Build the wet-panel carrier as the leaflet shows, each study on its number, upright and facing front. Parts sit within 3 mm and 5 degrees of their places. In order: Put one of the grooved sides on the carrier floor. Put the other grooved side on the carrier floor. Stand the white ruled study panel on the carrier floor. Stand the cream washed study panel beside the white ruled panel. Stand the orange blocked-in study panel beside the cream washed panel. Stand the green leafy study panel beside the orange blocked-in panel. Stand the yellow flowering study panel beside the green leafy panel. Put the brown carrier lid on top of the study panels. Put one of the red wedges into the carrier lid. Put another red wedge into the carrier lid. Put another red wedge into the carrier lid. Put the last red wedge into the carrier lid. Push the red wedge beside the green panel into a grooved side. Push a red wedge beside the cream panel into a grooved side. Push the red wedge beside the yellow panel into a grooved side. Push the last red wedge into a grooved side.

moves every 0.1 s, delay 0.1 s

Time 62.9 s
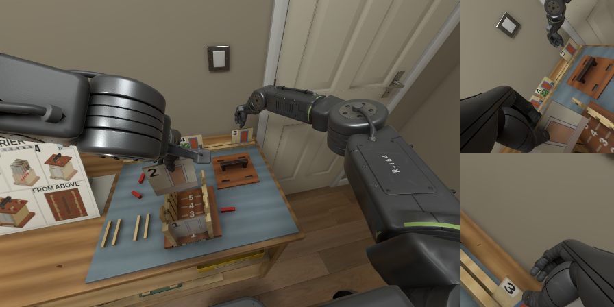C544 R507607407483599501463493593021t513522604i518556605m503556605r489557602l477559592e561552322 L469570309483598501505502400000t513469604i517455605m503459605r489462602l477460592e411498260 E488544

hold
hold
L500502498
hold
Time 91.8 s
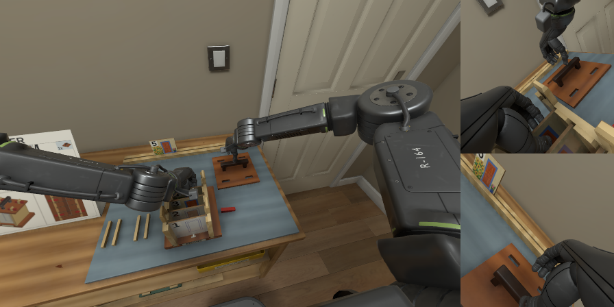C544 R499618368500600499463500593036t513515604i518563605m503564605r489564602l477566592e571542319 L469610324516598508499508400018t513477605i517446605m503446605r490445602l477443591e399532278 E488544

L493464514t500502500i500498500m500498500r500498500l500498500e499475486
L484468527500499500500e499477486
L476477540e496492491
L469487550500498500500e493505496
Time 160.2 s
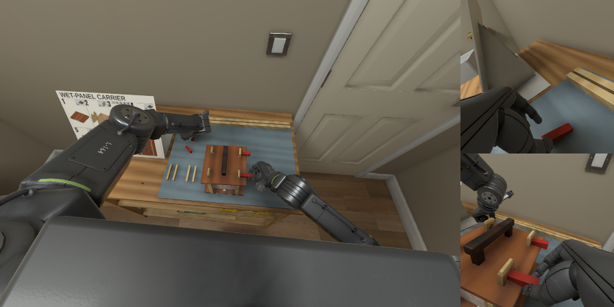C560 R516647311449586504506499600002t515529605i514550605m506537556r491535551l482534546e594614235 L448672375505596526599499484013t513479604i513443605m506464562r492466555l482468549e438582311 E505560

R493500500
hold
hold
hold
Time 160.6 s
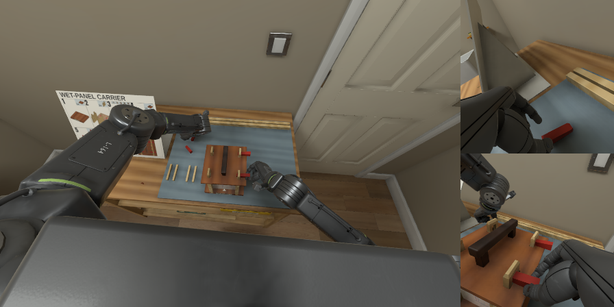C560 R515647311449586504506499600002t515529605i514550605m506537556r491535551l482534546e593615236 L448672375505596526599499484013t513479604i513443605m506464562r492466555l482468549e438582311 E505560

R499500499
hold
Rt500504499i500496499m500500501
Rt500501500i500499500m500500501
Rt500499500i500501500m500500499
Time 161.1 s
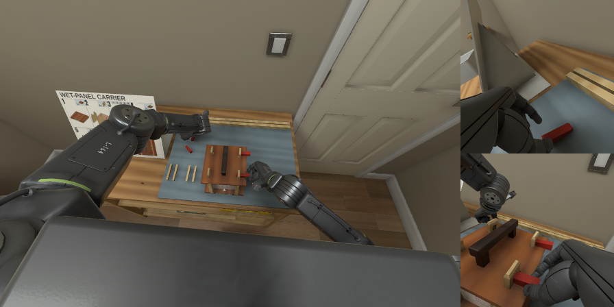C560 R514647311449586504506499600002t514529605i513550605m506537557r491535551l482534546e593615236 L448672375505596526599499484013t513479604i513443605m506464562r492466555l482468549e438582311 E505560

Rt500499500i500501500m500500499
Rt500498500i500502500
Rt501497500i500503500
Rt500493500i500506500m500500501r500500501l500500501
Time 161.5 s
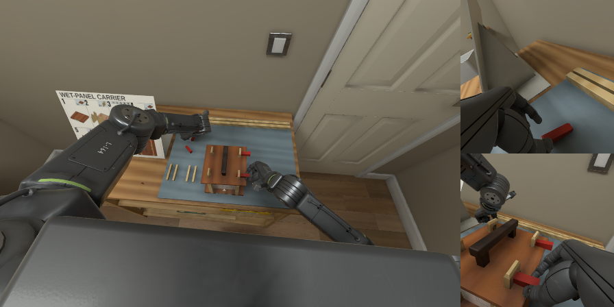C560 R514647311449586504506499600004t514528605i513552606m506537556r491535551l482534546e593615236 L448672375505596526599499484013t513479604i513443605m506464562r492466555l482468549e438582311 E505560

Ri499504500m500499503r500499502l500499502
Rt498496499m500499504r500499503l500499503
Rm499500504l500499502
Rm499500503r500500502l500499502
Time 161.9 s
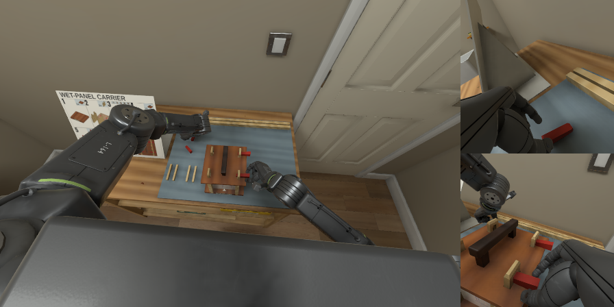C560 R514647311449586504506499600012t514521605i513556606m506536559r491534552l482533547e593615236 L448672375505596526599499484013t513479604i513443605m506464562r492466555l482468549e438582311 E505560

Rt499501500r500500502l500500501
R500498499m500500502l501500501 L500500499
R500489499 L500508499
R501479499500499499500 L500516499499501501500
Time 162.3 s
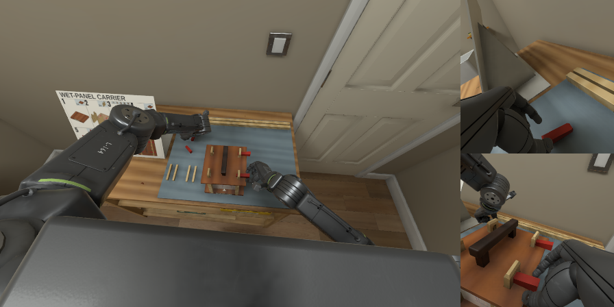C560 R515647311449586504506499600012t512522605i513557606m505536562r491534555l482533549e593615236 L448673375505596526599499484013t513479604i513443605m506464562r492466555l482468549e438582311 E505560

R504469499501494495500 L499522499
R508466498502488490500 L499522499t500498500i500503500
R513474498504481485500 L499516499t500496500i500505500
R516486497505476481500 Li500505500
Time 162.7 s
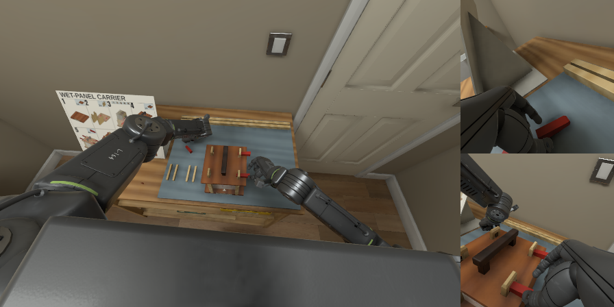C560 R516638311454589502498497600012t512522605i513557606m505536562r491534555l482533550e595613240 L447679375504597525599500483012t513479604i513444605m506464562r492466555l482468549e443587309 E505560

R519496496505473479500 Lt499496500i500506500
R520501496505471477500 Lt500497500i501506500
R520504496505471477500 Lt500497500i501506500
R519505496505471478500 Lt500497501i501506500
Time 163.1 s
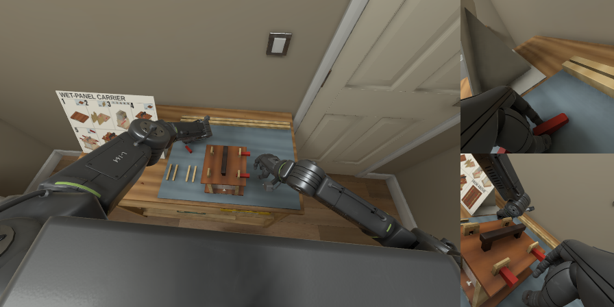C560 R524637310479598497464495593012t512522605i513557606m505536562r491534555l482533550e605604249 L447681375504597525599500483004t513474604i513451606m506464562r492466555l482468549e445590308 E505560

R516504496505475481500 Lt500501500i500502499
R513503497504480485500 Lt500496499i501506498r500500499l500499500
R508502498502488490500 L500500498t500493497i501508496m500500497r500500497l501499498
Lt501492498
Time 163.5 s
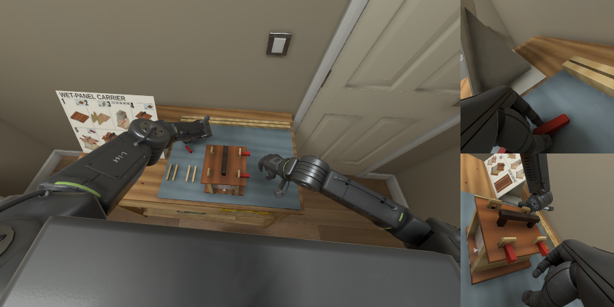C560 R529638310497600499443499582012t512522605i513557606m505536562r491534555l482533550e608599252 L447681375504597525599500483003t513474604i514453606m506464562r492466555l482467549e445589308 E505560

Lt501492498i501508498
Lt500494499i501506499m500500497r500500498l500500498
Lt500495499i501505499r500500498l500500498
R499499499 Lt500496499
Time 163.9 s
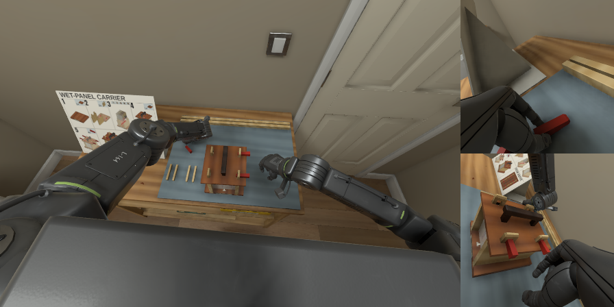C560 R530639309500600499441500581012t512522605i513557606m505536562r491534555l482533550e609598253 L447681375504597525599500483003t513474604i514453606m506463557r492466551l482467546e445589308 E505560

Lt500495499r500499499l500499499
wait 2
L499491499
L500481498500501500500
L500467496500505500500e465473511
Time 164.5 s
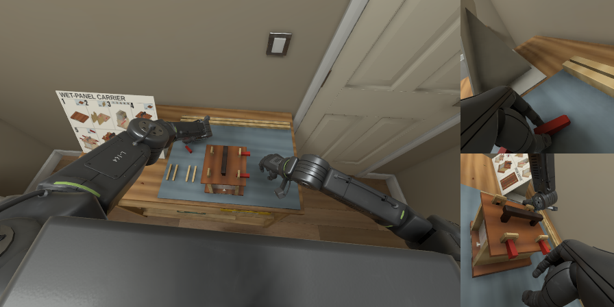C560 R529639309500600499441500581012t512522605i513557606m505536562r491534555l482533550e609598253 L447679375504597525599500483003t513474605i514453606m506464557r492466550l482466545e442588309 E505560

L502458492500511500500e455464511
L504454486500520500500e448458508
L506454480500528500500
L507458475500533499500t501494498e445463496
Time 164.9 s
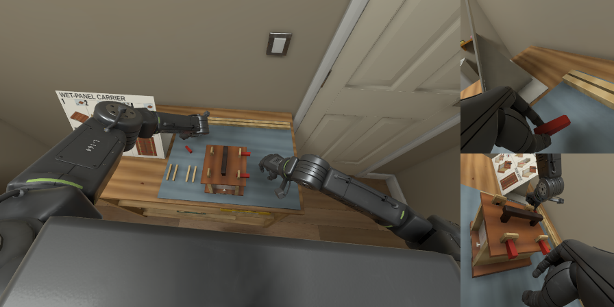C560 R529639309500600499441500581012t512522605i513557606m505536562r491534555l482533550e609598253 L449666372508597524594501466003t512474605i514453606m506464557r492466550l482466545e427575312 E505560

L508460473500535499500t501493498i501506498e448468491
L509462473499536499500t501491498i501508498m500499499r499499499e450472486
L509463473500536500500i501509497m500499498l500500499e453478482
L510464472500537500500r500499498e456479480
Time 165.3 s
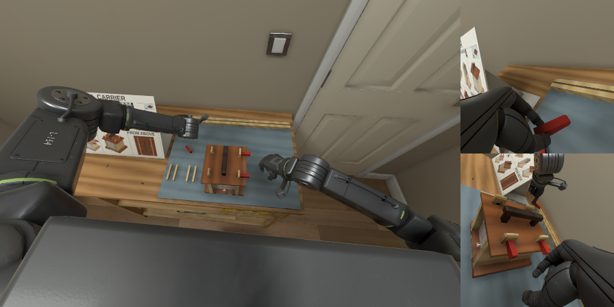C560 R530639309500600499441500581012t512522605i513557606m505536562r491534555l482533550e609598253 L452653364517597519574500433003t513473604i514453606m506463556r491465550l482466545e411566308 E505560

L510466471500537500500m500500498
L512470469500537500500l500500499
L513476466500537500500
L514480463500536500500e470489477
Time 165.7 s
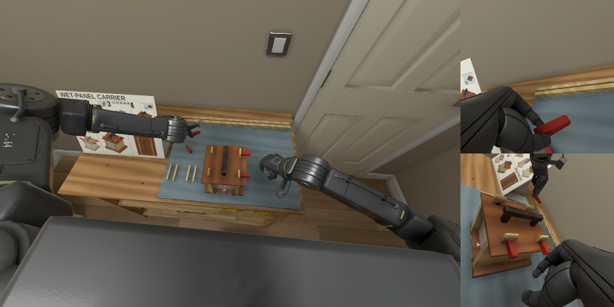C560 R530638310500600499441501581012t512522605i513557606m505536562r491534555l482533550e609598253 L455644356522597512546500411003t513474605i513454606m506463554r492465548l482466544e401560303 E505560

L516484462500536499500e474493478
Re501497502 L518494462499534499500
L520505466499531499500e490506489
L519516475500522500500e498516495
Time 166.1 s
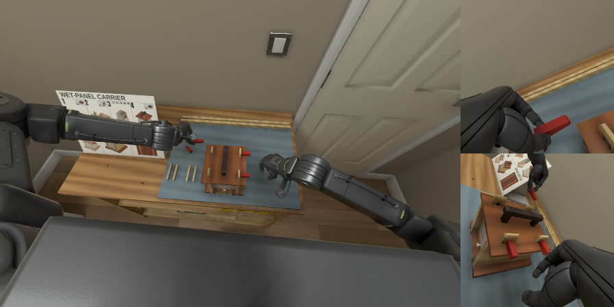C560 R530638310500600499441500581012t512522605i513557606m505536562r491534555l482533550e609598254 L461640344526597503510500400003t513474605i513454606m506463554r492465548l482466544e393558296 E505560

L516521485500513500500
L510517493
Lt501494498i501505498
Lm500500501r500500501l501500501
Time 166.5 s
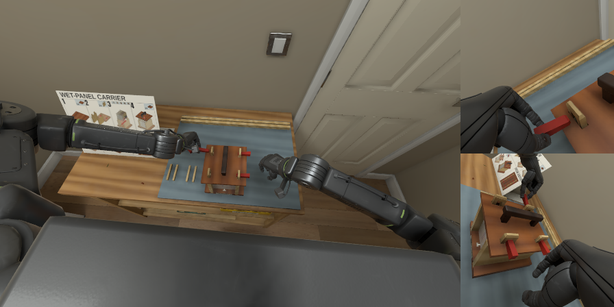C560 R530639310500600499441501581012t512522605i513557606m505536562r491534555l482533550e609598254 L466646339525597498494500400003t513474605i513453606m506463554r492465548l482466544e393563295 E505560

Lm500500502
Lr500501502l500500502
Lm500500502
L501500498500499499500
L503501498500498499500
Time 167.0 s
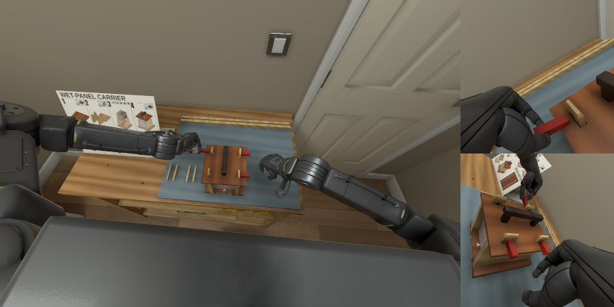C560 R530639310500600499441501581012t512522605i513557606m505536562r491534555l482533550e609598254 L466646339526597498494500400003t513473604i514453606m506463557r492465550l482466546e393563295 E505560

L505501498501497499500
L507501498
L508500498
L508501498
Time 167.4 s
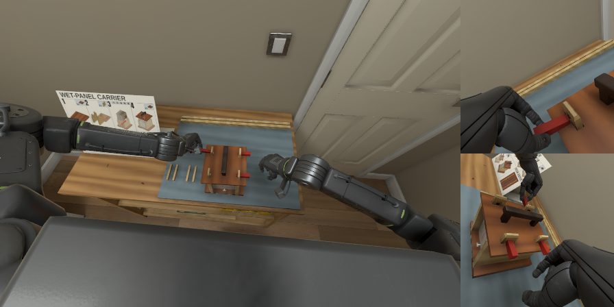C560 R530639310500600499441501581012t512522605i513557606m505536562r491534555l482533550e609598254 L468647339527596500497501400003t513473604i514453606m506463557r492465550l482466546e394565296 E505560

L508500498
L508500498
L507500498
hold
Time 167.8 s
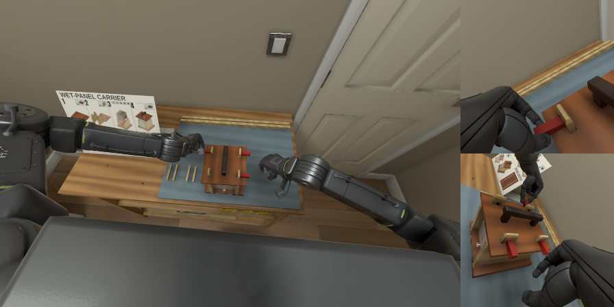C560 R530639310500600499441501581012t512522605i513557606m505536562r491534555l482533550e609598254 L470647338527596500497501400003t513473604i514453606m506463557r492465550l482466546e396566297 E505560

hold
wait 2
Lt500497499i500503499
Lt501500500i500501500
Lt500501500i500499500
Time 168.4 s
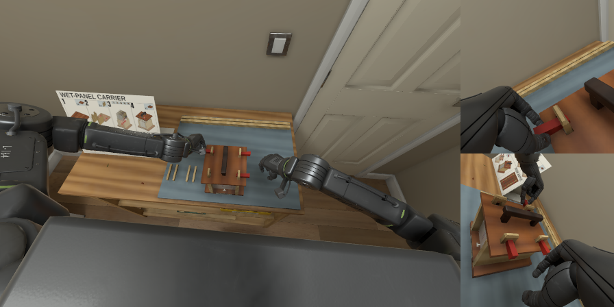C560 R530639310500600499441501581012t512522605i513557606m505536562r491534555l482533550e609598254 L471647338527596500497501400003t513474604i513452606m506463557r492465550l482466546e396566297 E505560

Lt500502500i500498500
Lt500502500i500498500
Lt500503500i500497500
Lt500504500i499492500m500500502r500500502l500500501
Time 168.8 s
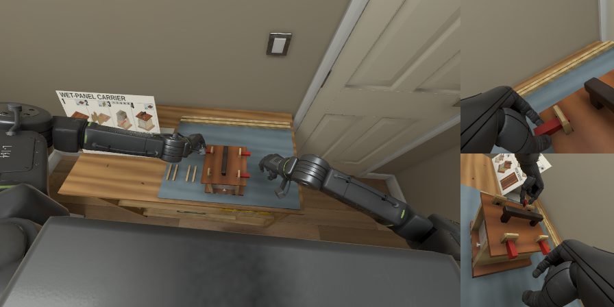C560 R530639310500600499441501581012t512522605i513557606m505536562r491534555l482533550e609598254 L471647338527596500497501400006t513475604i513451606m506463557r492465550l482466546e396566297 E505560

Lt500503500m500501503
Lt500501500m500501503r500500503l500500501
Lm500501503r500501503l501501503
L500495499i500500499
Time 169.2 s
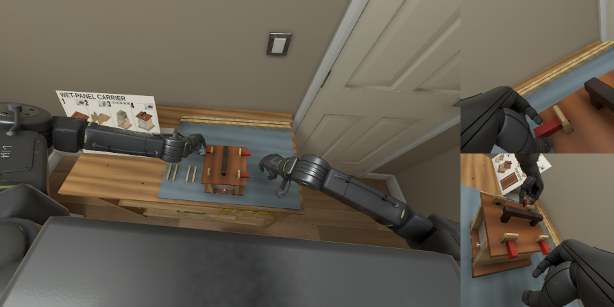C560 R530639310500600499441501581012t512522605i513557606m505536562r491534555l482533550e609598254 L471647338527596500497501400013t513479604i513443606m506463560r492466552l482466547e396566297 E505560

L500487499r500500502
L497479502501503501500m499499501
L493474506502508504500
L486482511504514509500t500501500i500499500e495477500
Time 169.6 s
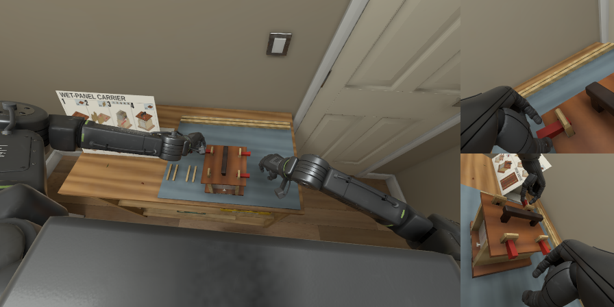C560 R530639310500600499441501581012t512522605i513557606m505536562r491534555l482533550e609598254 L470643339526597500495501400012t513478604i513444605m505464562r492466555l482467550e395563297 E505560

L480498516506521513500
L476515519507525516500e501493502
L474526521508527517500e503503502
L473531522508528518500e504509502
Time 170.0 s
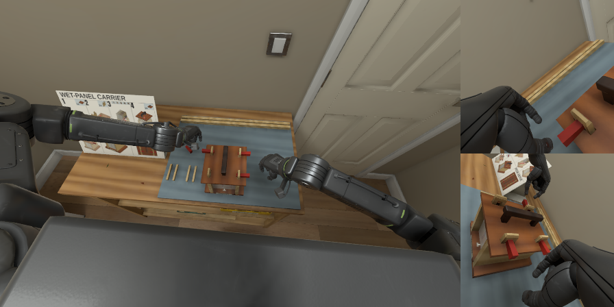C560 R530639310500600499441500581012t512522605i513557606m505536562r491534555l482533550e609598254 L465642343515599501477505403014t513479604i513443605m505463562r492466555l482467550e394558297 E505560

L473532522509528518500
L473533521509528518500
L473535520509528517500
L476538518508525516500
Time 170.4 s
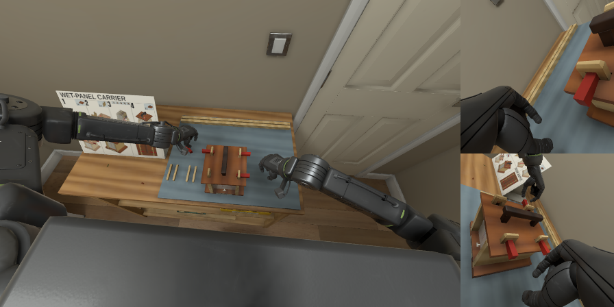C560 R530639310500600499441501581012t512522605i513557606m505536562r491534555l482533550e609598254 L455654352494599509444504417014t513479604i513443605m505463562r492466555l482467550e397562299 E505560

L480542515506520513500
L487542509504514509500
L493537504
L497527501
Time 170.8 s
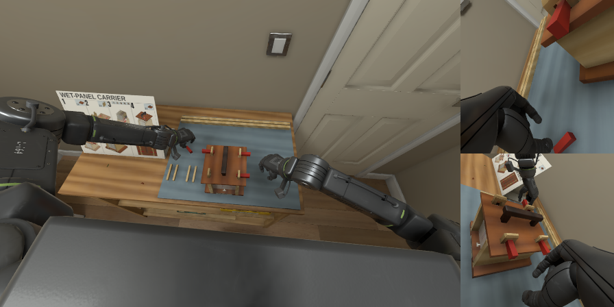C560 R530639309500600499441501581012t512522605i513557606m505536562r491534555l482533550e609598254 L448667357484597518427500432014t513479604i513443605m505463562r492466555l482467550e401570300 E505560

L499515499501501501500
hold
hold
hold
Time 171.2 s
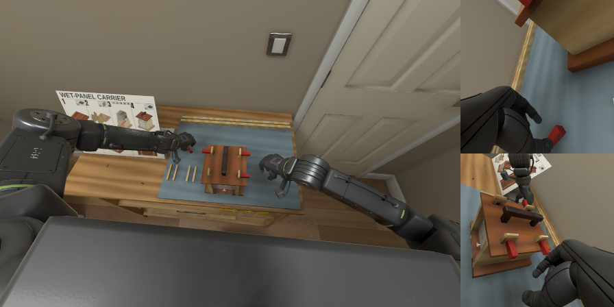C560 R530639309500600499441501581012t512522605i513557606m505536562r491534555l482533550e609598254 L447673357483597519425500433014t513479604i513443605m505463562r492466555l482467550e402573300 E505560

L500508500
L499517500501500500500
L500523499
L500523499
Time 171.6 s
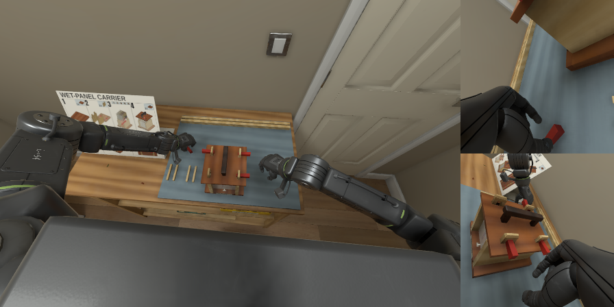C560 R530639310500600499441501581012t512522605i513557606m505536562r491534555l482533550e609598254 L447675357483597519425500433014t513479604i513443605m505463562r492466555l482467550e403575300 E505560

L500516499
hold
hold
Lt500497500i500501500
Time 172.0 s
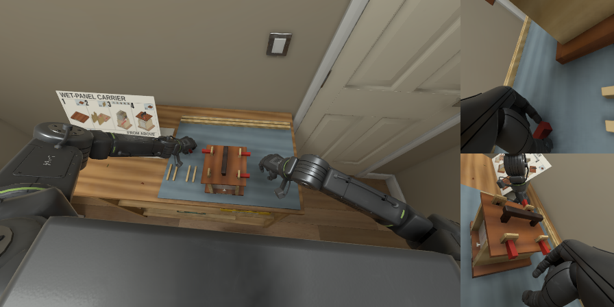C560 R530639310500600499441501581012t512522605i513557606m505536562r491534555l482533550e609598254 L447681357483597519425500433014t512479604i513443605m505463562r492466555l482467550e405581298 E505560

Lt500495500i500503500
hold
Lt501495500i500504500
Lt501496500i500504500
